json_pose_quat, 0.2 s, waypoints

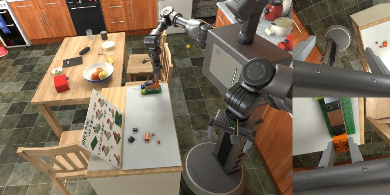R 306 -488 140, 0 0 -100, -26 -97 0, 30. L 350 339 462, 0 0 -100, 64 -77 0, 110. Base. Camera 701 633 1078, -19 -70 -69, -94 33 -8
{"right": {"position": [0.306, -0.488, 0.140], "rotation": [0.001, -0.991, 0.131, -0.001], "gripper": 0.030}, "left": {"position": [0.350, 0.339, 0.462], "rotation": [0.000, 0.941, 0.339, -0.002], "gripper": 0.110}, "base": [0.000, 0.000, 0.000]}

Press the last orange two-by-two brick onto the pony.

{"right": {"position": [0.306, -0.488, 0.138], "gripper": 0.001}, "base": [0.000, 0.000, -0.001]}
